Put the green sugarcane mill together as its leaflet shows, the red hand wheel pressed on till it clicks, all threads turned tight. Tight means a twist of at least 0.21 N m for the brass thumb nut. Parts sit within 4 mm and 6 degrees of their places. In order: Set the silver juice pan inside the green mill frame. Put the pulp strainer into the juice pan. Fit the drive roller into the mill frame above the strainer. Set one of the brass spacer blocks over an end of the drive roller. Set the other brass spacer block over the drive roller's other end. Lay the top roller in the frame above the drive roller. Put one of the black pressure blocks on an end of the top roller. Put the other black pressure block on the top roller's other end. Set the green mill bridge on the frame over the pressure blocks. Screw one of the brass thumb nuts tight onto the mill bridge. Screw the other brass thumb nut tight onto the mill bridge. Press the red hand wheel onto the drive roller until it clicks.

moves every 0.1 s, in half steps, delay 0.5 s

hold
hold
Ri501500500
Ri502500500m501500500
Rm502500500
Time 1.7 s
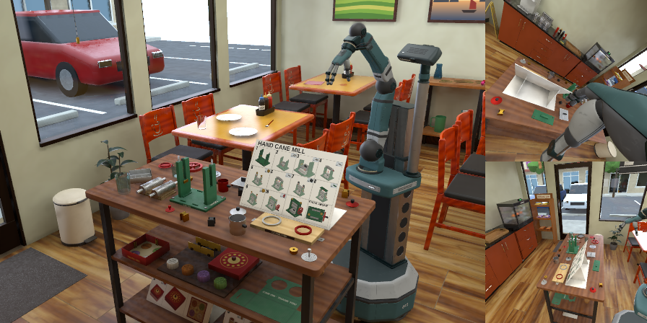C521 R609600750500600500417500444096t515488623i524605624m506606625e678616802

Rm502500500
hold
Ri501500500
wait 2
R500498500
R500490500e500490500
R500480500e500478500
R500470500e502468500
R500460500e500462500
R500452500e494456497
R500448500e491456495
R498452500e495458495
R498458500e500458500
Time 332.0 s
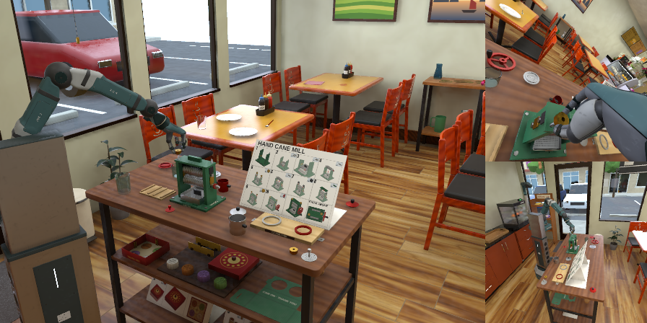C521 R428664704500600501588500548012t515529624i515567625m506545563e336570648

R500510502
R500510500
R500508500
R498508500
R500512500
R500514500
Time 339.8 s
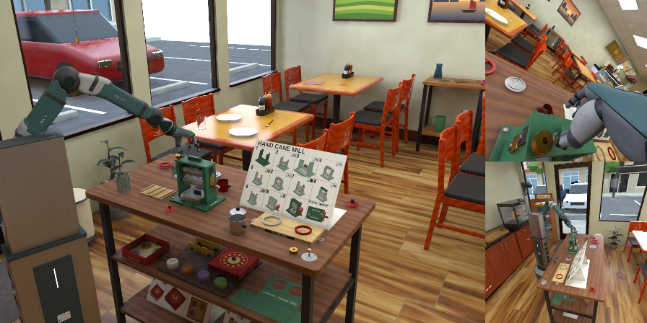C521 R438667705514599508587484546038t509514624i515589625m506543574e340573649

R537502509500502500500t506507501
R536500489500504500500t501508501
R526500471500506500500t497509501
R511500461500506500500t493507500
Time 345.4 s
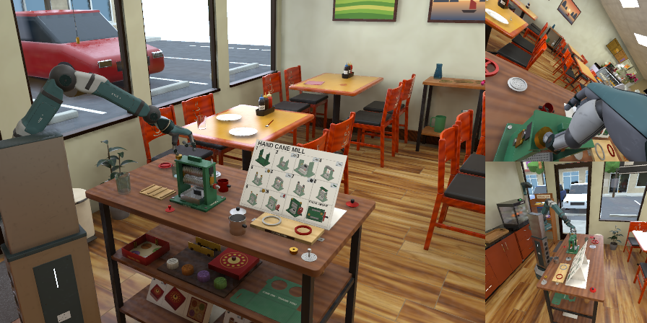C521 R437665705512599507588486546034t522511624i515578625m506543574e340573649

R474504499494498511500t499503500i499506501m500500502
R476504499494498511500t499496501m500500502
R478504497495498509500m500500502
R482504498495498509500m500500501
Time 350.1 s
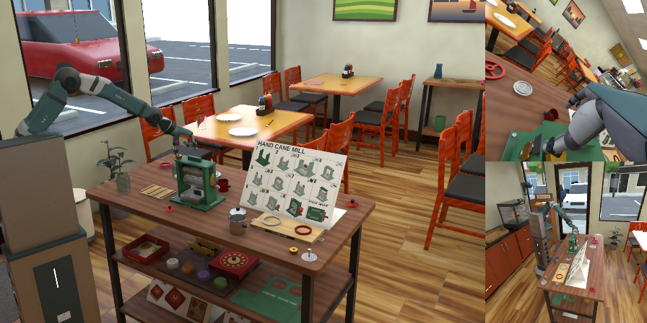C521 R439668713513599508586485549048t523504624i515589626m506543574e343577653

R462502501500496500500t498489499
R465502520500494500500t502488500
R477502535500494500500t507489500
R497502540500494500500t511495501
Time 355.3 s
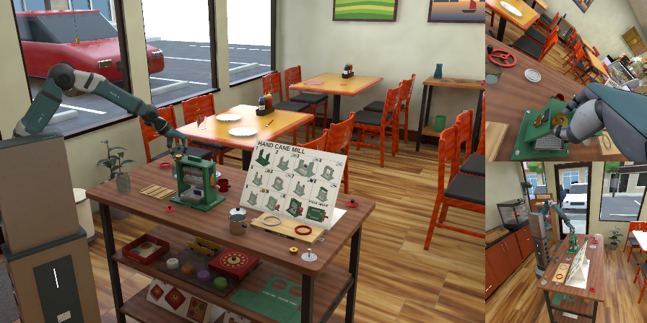C521 R428669704500600500587500549013t515528624i515567625m506544568e338572649

Rt502513496i502486496
hold
Ri502485496
hold
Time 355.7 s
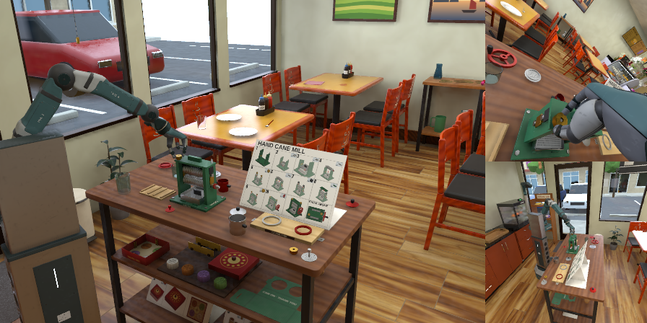C521 R428669704500600500587500549012t515528624i515567625m506544564e338572649

Rt502514496
hold
Rt501511497i502489497m500500501
Rt500497500i500502500m500500502
Rt499495500i501505500m500500503
Rt494496500i506503500
Rt487501500i512499500m500500502
Rt484506500i515494500m500500502
Rt487509500i511492500
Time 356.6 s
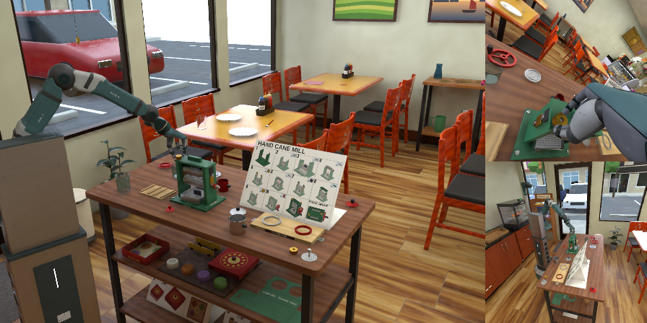C521 R428669704500600500587500549014t515527624i516567625m506545564e338572649

Rt497510500i504490499m500500502
Rt507514499i496487497
Rt513516498i492484495
Rt514510499i493488496
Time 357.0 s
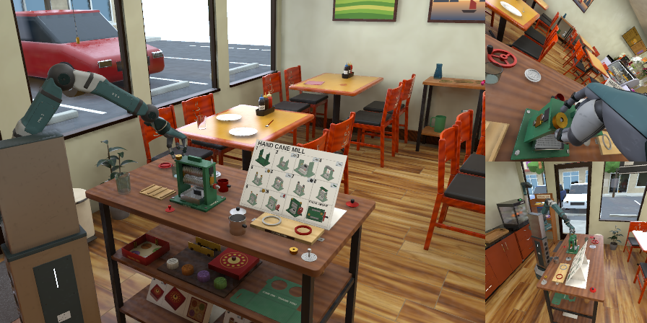C521 R428669704500600500587500549016t504526624i527568626m506545567e338572649

Ri492489496m500500501
Rt514509498
Rt514511497i492488495
Rt514512496i493488495
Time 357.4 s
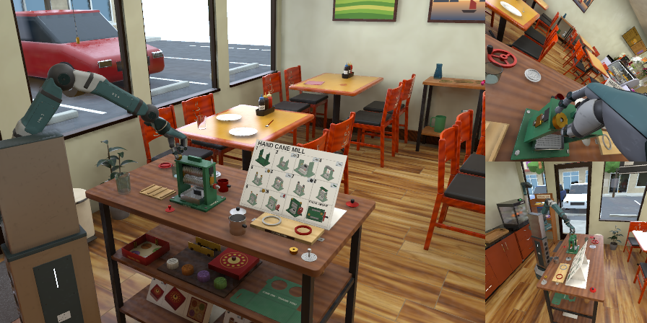C521 R428669704500600500587500549002t501535624i531559625m506545568e338572649

Rt514514495i493487495
Rt513515494i494486494
Rt512516494i495485495
hold
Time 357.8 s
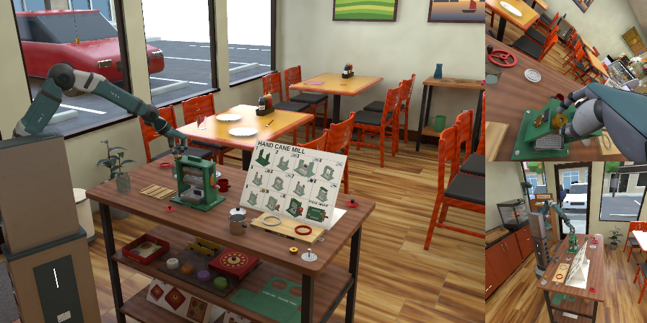C521 R428669704500600500587500549006t505532625i527562626m506545569e338572649

Rt504499500i496502500
Rt503496500i498504500
Rt502495500i498505500
Rt497496500i502503500
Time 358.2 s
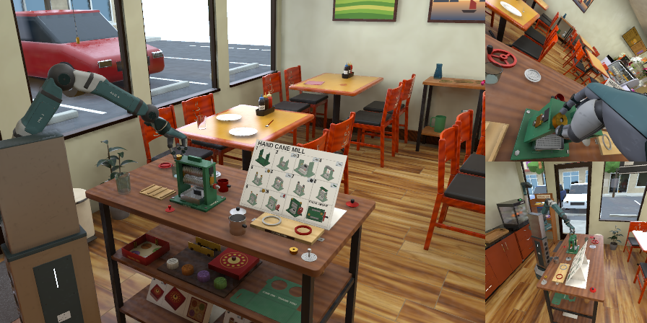C521 R428669704500600500587500549011t513529624i519565626m506545569e338572649

Rt489499500i509500500
Rt483504500i515496500
Rt484508500i516493500
Rt492510499i509491499
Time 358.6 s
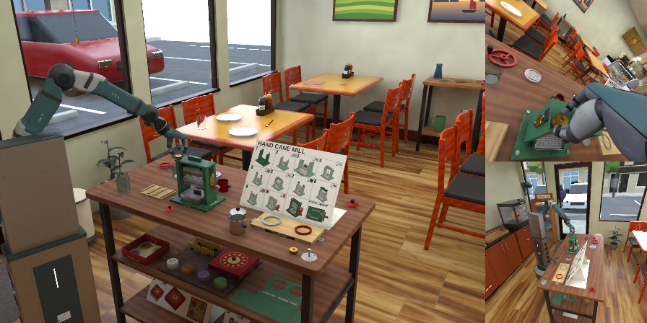C521 R428669704500600500587500549016t517526624i515569626m506545569e338572649

Rt503513499i499488498
Rt511516498i492484496
Rt512515497i491485495
Rt513509499i493489496
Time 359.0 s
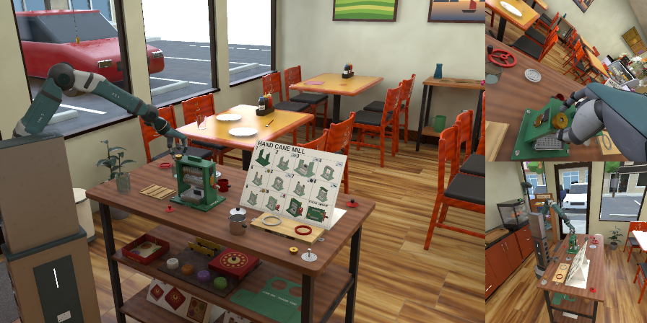C521 R428669704500600500587500549014t501527625i529567626m506545569e338572649

Rt513509498
Rt514509498i493489495
Rt515510497i493488495
Rt515511496i492488495
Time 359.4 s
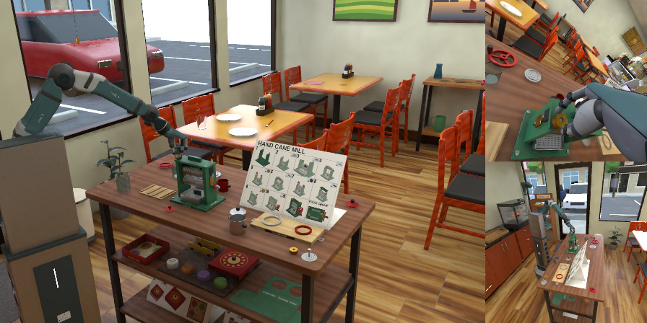C521 R428669704500600500587500549001t501536624i530559625m506545569e338572649

Rt516513495i493487494
Ri493486495
Rt515515495
Ri497485495
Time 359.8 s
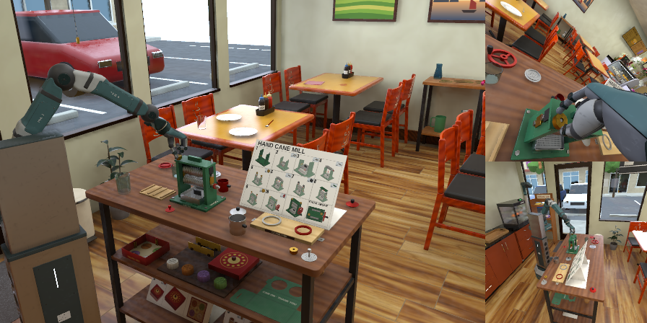C521 R428669704500600500587500549005t503533624i526562625m506545569e338572649

Rt509496501i496504500
Rt508494501i497506500
Rt505494501i500505500
Rt495498500i507502500
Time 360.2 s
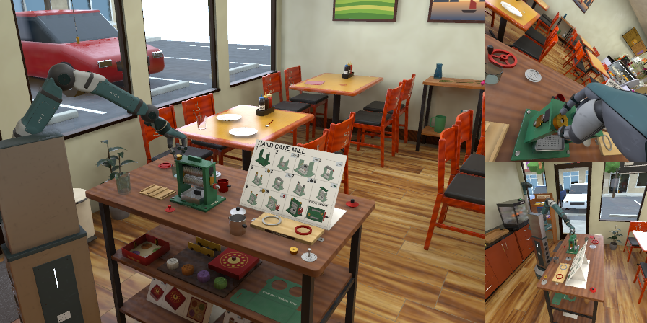C521 R428669704500600500587500549010t507530623i518565626m506545569e338572649

Rt487503500i514497500
Rt484507500i516493500
Rt489509499i511492499
Rt499511499i502490498
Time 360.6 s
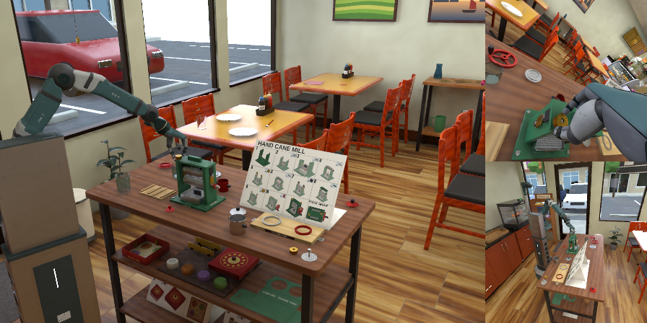C521 R428669704500600500587500549018t515525624i515570626m506545569e338572649

Rt508514499i494486497
Rt512516498i491484496
Rt514510499i493488496
Ri493488496
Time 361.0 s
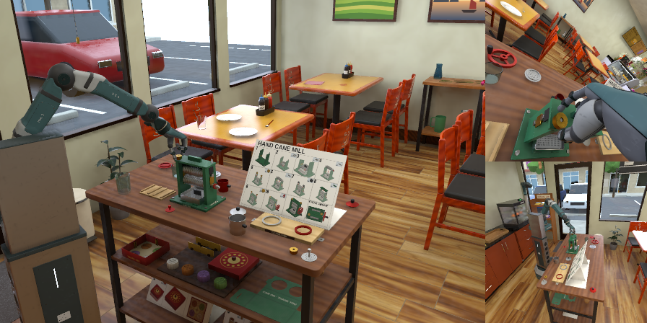C521 R428669704500600500587500549011t499529624i532565626m506545569e338572649

hold
Rt514510498i493488495
hold
Rt515511498i493488495
